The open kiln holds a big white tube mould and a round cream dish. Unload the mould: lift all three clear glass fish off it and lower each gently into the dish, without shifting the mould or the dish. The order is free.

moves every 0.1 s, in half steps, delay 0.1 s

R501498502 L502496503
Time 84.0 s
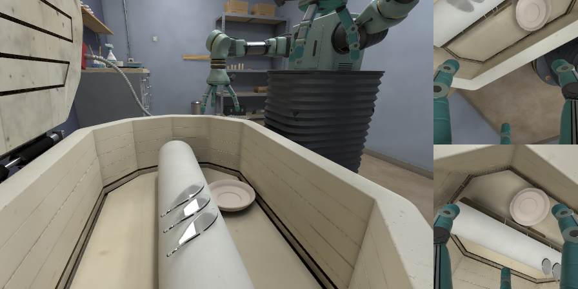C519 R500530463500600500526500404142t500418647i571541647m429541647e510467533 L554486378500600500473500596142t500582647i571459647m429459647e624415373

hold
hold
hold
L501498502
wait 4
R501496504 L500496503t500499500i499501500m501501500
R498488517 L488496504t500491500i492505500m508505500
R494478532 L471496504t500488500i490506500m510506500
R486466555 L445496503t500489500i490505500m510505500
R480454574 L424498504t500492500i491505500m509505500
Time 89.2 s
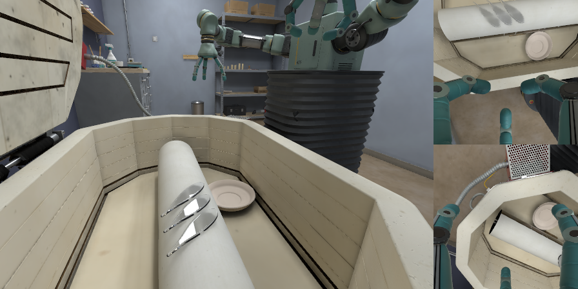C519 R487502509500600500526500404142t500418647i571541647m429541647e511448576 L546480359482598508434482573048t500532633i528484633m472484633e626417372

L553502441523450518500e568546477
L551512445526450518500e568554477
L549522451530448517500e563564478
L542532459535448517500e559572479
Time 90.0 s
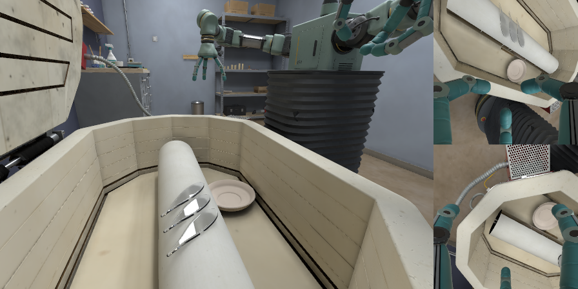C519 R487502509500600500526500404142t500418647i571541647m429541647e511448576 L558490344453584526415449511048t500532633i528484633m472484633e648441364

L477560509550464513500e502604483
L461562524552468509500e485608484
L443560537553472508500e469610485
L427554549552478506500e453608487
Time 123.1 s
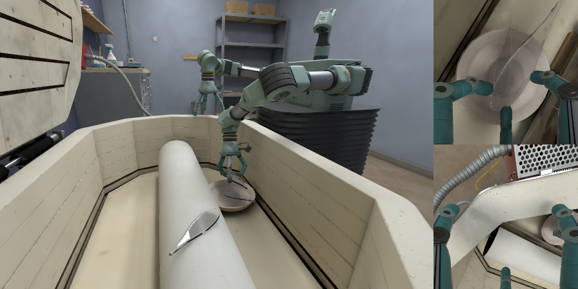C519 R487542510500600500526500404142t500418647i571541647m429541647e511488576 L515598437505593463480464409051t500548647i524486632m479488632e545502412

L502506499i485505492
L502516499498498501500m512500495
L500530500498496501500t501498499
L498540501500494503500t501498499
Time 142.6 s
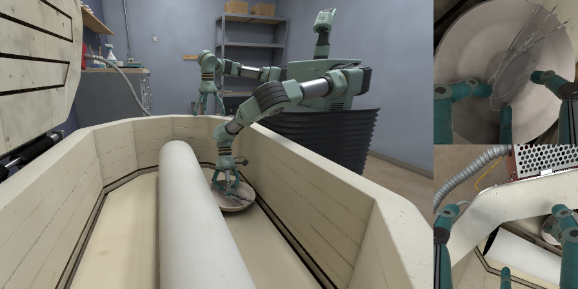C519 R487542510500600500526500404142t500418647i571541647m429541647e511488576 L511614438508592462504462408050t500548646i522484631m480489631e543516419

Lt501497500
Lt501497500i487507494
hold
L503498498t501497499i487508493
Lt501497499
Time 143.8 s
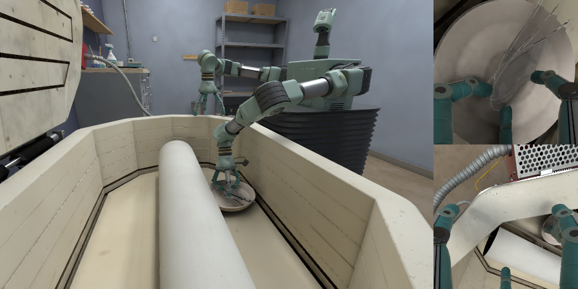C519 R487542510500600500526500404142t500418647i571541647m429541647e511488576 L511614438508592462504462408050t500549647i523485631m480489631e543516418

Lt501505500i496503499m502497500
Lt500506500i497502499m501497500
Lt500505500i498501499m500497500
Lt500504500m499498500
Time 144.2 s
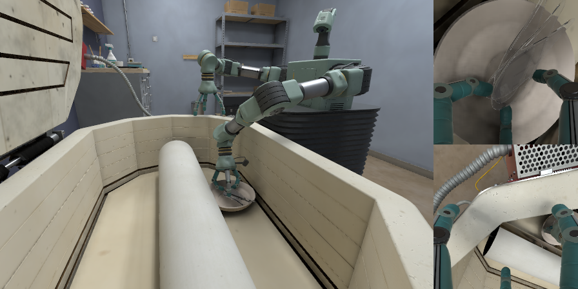C519 R487542510500600500526500404142t500418647i571541647m429541647e511488576 L511614438508592462504462408054t500553647i523485632m479488632e543516418

Li500502500m499500500
Li500501500
Lt500501500
hold
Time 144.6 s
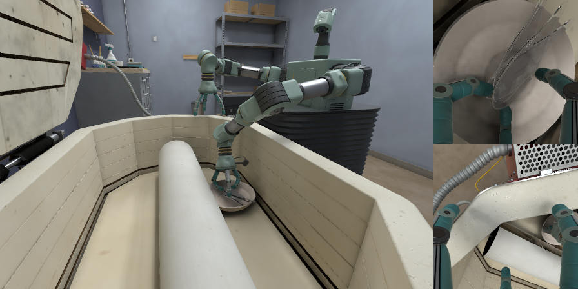C519 R487542510500600500526500404142t500418647i571541647m429541647e511488576 L511614438508592462504462408058t500557647i523486632m477487632e543516418

Lt500501500
hold
Li501500500m499500500
hold
Li502499501m499499501
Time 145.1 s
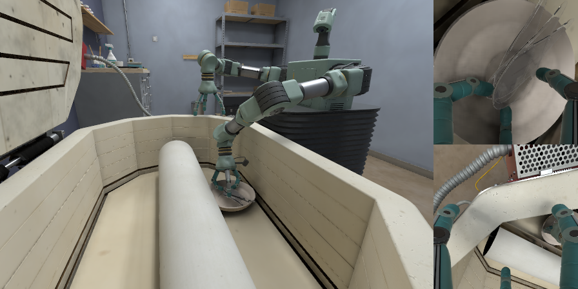C519 R487542510500600500526500404142t500418647i571541647m429541647e511488576 L511614438508592462504462408059t500558647i523486632m476487632e543516418

Lm499499501
Lm499499501
Lm499499501
Li501499501m499499501
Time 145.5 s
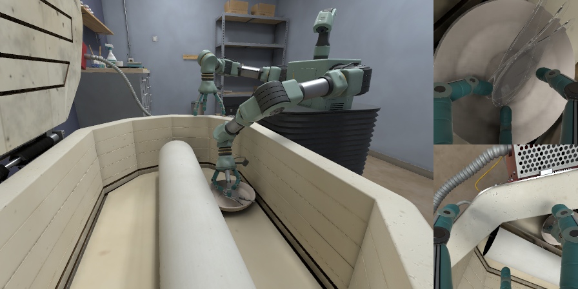C519 R487542510500600500526500404142t500418647i571541647m429541647e511488576 L511614438508592462504462408061t500558647i525486632m475486633e543516418

Lm499499501
Lm498499501
Li501499501
hold
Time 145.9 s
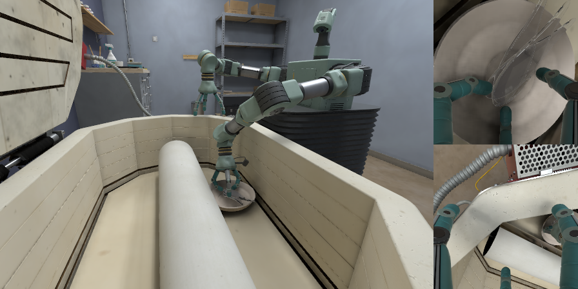C519 R487542510500600500526500404142t500418647i571541647m429541647e511488576 L511614438508592462504462408062t500558647i525485633m474485634e543516418

L500498500m498499501
Li502499501
hold
L502498499m498499501
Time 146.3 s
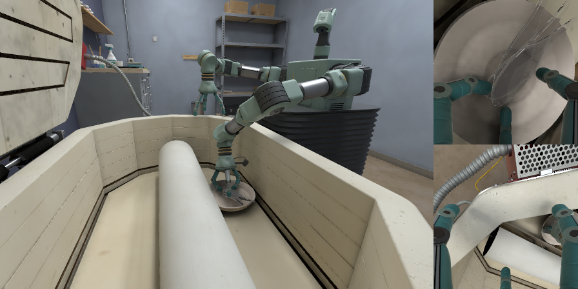C519 R487542510500600500526500404142t500418647i571541647m429541647e511488576 L511614438508592462504462408064t500558647i526485633m473484635e543516418

hold
Li502500501
L502494499m498499501
L503486500
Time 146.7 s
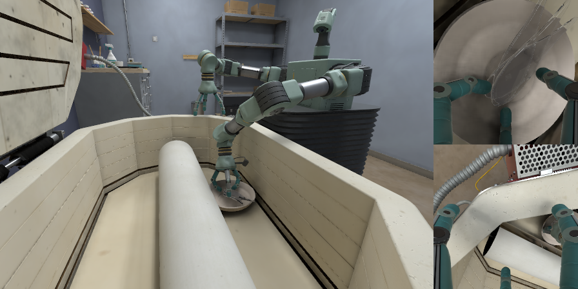C519 R487542510500600500526500404142t500418647i571541647m429541647e511488576 L511614438508592462504462408066t500558647i527485634m471483636e543516418

L506476501i501499501
L508466501i501498501m498499501
L508464501
L508466501i500500501m501500501
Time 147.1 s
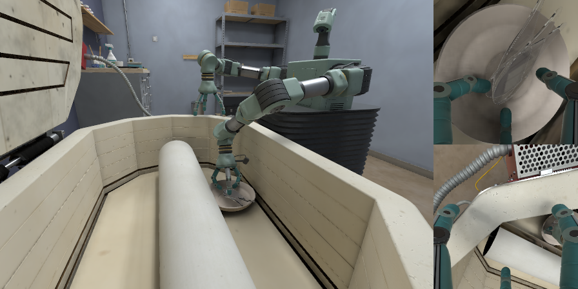C519 R487542510500600500526500404142t500418647i571541647m429541647e511488576 L512611438507592462503462408068t500558647i528484635m469483637e543513417

L506476501m501500501
L506486501
hold
hold
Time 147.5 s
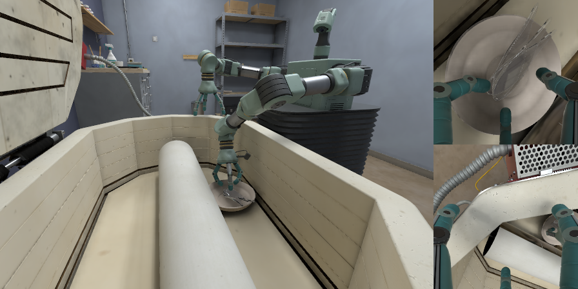C519 R487542510500600500526500404142t500418647i571541647m429541647e511488576 L512606438507592462504462408068t500558647i528484636m470482638e544510416

hold
L500480500t500494499i514492509m486492508
L500462500
L502434499i514492508m487493506
L504416499t500498500i508495504
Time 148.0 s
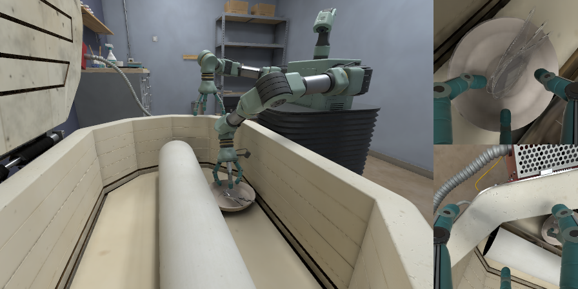C519 R487542510500600500526500404142t500418647i571541647m429541647e511488576 L512603438507592462504462408082t500553646i539477644m458476645e544506415

L503396500m498499501
L503384500i502499501
L503376500
L504374499
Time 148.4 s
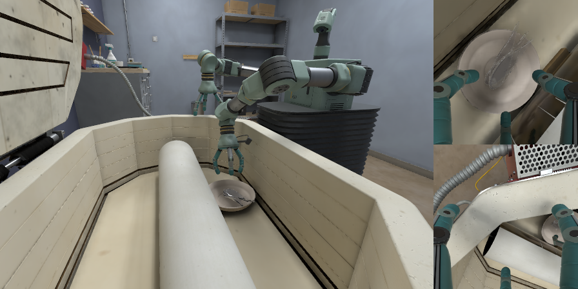C519 R487542510500600500526500404142t500418647i571541647m429541647e511488576 L513588438507592463504462407089t500552646i545474647m455474647e545496413

L504374499
L504374499
L504374499
L503374500
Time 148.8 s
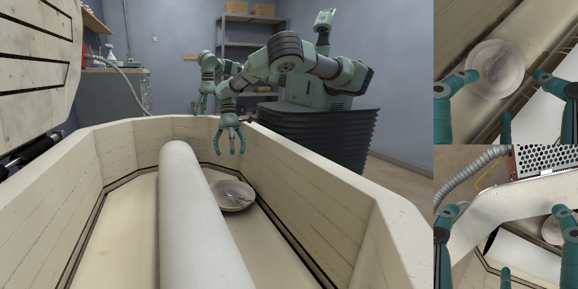C519 R487542510500600500526500404142t500418647i571541647m429541647e511488576 L513567438507592463504462407089t500552646i545474647m455474647e548480411

L504380499
L503388500
L504402499
L503418500
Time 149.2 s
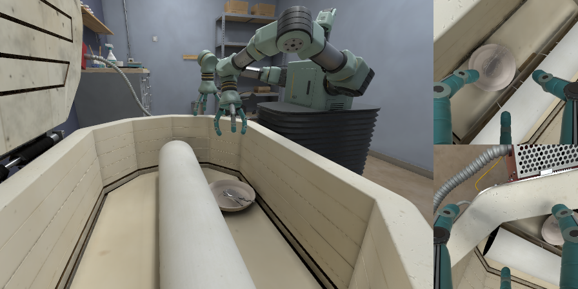C519 R487542510500600500526500404142t500418647i571541647m429541647e511488576 L513544438507592463504462407089t500552646i545474647m455474647e555464411

L503436500
L503452500
L503470500
hold
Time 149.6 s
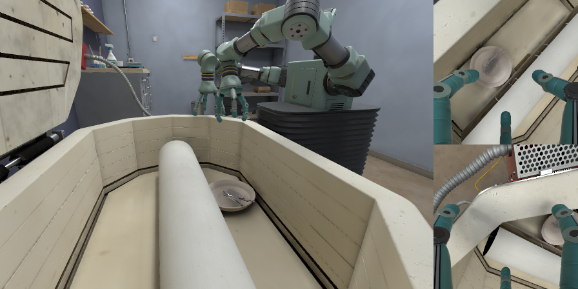C519 R487542510500600500526500404142t500418647i571541647m429541647e511488576 L514533438507592463504462407089t500552646i545474647m455474647e557458412

hold
hold
hold
hold
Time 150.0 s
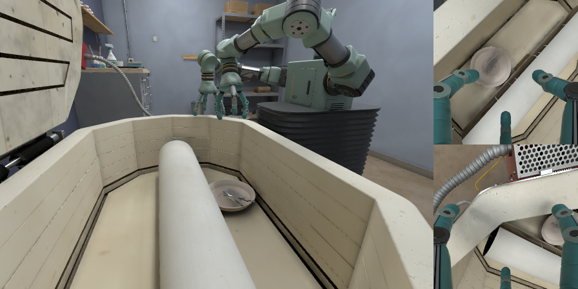C519 R487542510500600500526500404142t500418647i571541647m429541647e511488576 L514532438508592462504462407089t500552646i545474647m455474647e557458413

hold
hold
hold
hold
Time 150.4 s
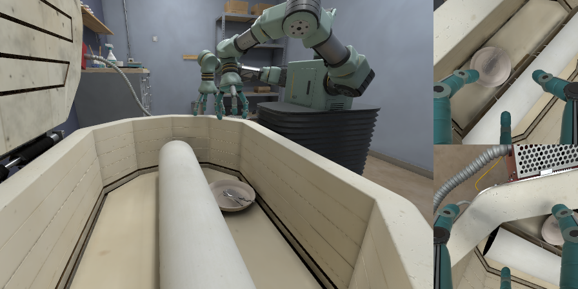C519 R487542510500600500526500404142t500418647i571541647m429541647e511488576 L514532438508592462504462408089t500552646i545474647m455474647e557458413

hold
hold
hold
hold
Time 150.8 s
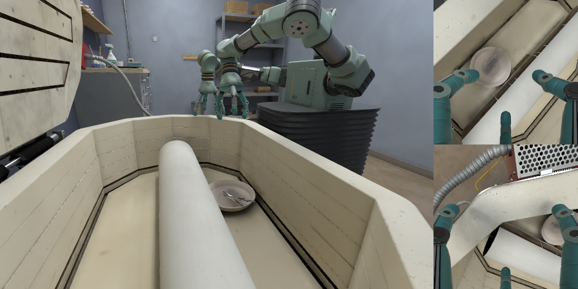C519 R487542510500600500526500404142t500418647i571541647m429541647e511488576 L514532438508592462504462408089t500552646i545474647m455474647e557458413

done
